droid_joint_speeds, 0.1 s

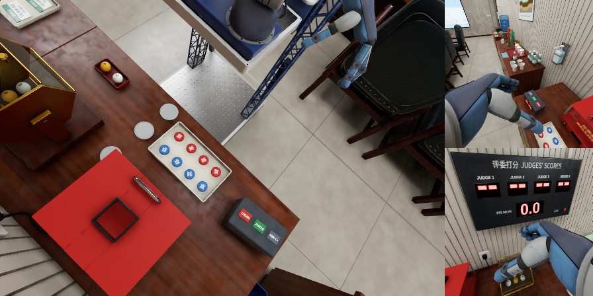R joints 11 -18 4 133 96 12 -39, 621 -111 1374, 57 58 -59, 77 -63 12, 81, tips 13 -10 103, 18 89 104, 3 90 105, -11 90 102. L joints 18 -33 -27 142 -42 19 96, 420 386 1309, 71 -4 -71, 4 -100 9, 81, tips 13 10 103, 17 -89 104, 3 -85 105, -11 -88 102. Torso joints 667. Camera 803 374 1616, -38 -4 -92, -65 72 23

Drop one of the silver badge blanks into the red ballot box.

[0.00, 0.00, 0.00, 0.00, 0.00, 0.00, 0.00, 0.00, 0.000, 0.000, 0.000, 0.000, 0.000, 0.000, 0.000, 0.000, 0.000, 0.000, 0.000, 0.000, 0.00, 0.00, 0.00, 0.00, 0.00, 0.00, 0.00, 0.23, 0.000, 0.000, 0.000, 0.000, 0.000, 0.000, 0.010, 0.143, -0.200, 0.021, 0.192, -0.226, 0.000]
